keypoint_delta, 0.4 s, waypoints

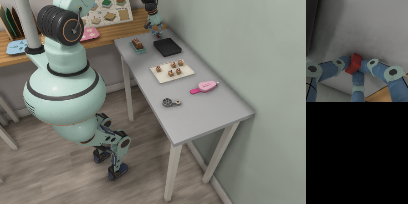R 42 649 1217, 26 96 11, -40 0 92, 8, tips 0 -19 148, 7 6 146, -6 6 145. Base. Camera 1469, 1 73 69, 100 -1 0

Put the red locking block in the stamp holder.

R500500500505500489496500511t500492498i506503500m494503500 B500500500
